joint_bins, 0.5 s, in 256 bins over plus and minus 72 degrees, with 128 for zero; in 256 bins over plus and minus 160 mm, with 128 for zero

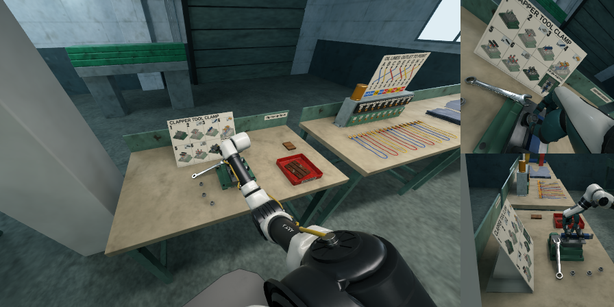R joints 31 17 81 7 -76 15, 590 -381 993, 1 2 -100, 95 -31 1, 6, tips 14 31 124, 16 60 125, 6 44 65, -10 41 57, -22 41 52. Torso joints 456. Base. Camera 64 -50 1568, 64 -41 -65, -53 -85 0

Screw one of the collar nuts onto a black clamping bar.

137 110 106 70 111 233 0 129 129 128 128 128 128 128 129 127 128 129 127 128 128 128 128 128 128 128
